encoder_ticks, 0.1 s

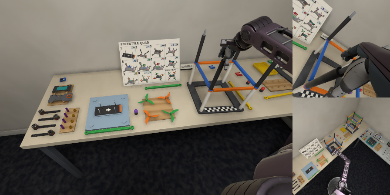R joints 99 80 -95 76 71 -61 30, 498 -559 1123, 1 -4 -100, 86 -51 3, 81, tips 12 -8 104, 18 87 105, 4 87 106, -11 74 104, -21 60 92. Torso joints 759. Base. Head -23 47. Camera 124 -35 1480, 63 -26 -73, -39 -92 0
3172,2964,973,2913,2854,1358,2387,81,12,-8,104,18,87,105,4,87,106,-11,74,104,-21,60,92,759,0,0,2048,1788,2583

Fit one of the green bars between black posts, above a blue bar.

3172,2964,973,2913,2854,1358,2387,81,12,-11,103,17,90,104,3,89,105,-10,88,103,-23,83,88,759,0,0,2048,1788,2585
